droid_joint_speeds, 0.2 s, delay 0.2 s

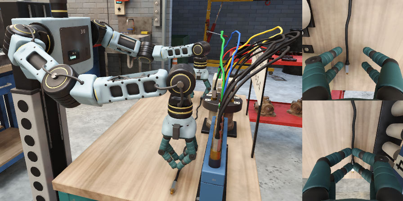R joints 64 28 -39 51 48 -101 7, 609 -328 50, 0 1 -100, 100 2 0, 0, tips 19 -9 129, 19 6 128, -19 7 128, -19 -7 128. L joints 60 30 -45 65 53 -101 22, 588 275 38, 1 1 -100, -100 -4 -1, 41, tips 19 29 131, 19 -29 131, -19 -29 131, -19 29 131. Torso joints 636. Base. Camera 705 -871 417, -28 90 -34, 95 30 0

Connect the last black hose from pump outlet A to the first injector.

[-0.06, -0.03, -0.01, -0.08, -0.02, 0.12, -0.04, 0.91, 0.000, 0.000, 0.000, 0.000, 0.005, 0.000, 0.000, 0.000, 0.000, 0.000, 0.000, 0.000, -0.03, -0.02, -0.01, -0.05, -0.02, 0.07, -0.02, 0.63, 0.000, 0.000, 0.000, 0.000, 0.000, 0.000, 0.000, 0.000, 0.000, 0.000, 0.000, 0.000, 0.000, 0.000, 0.000, 0.00]
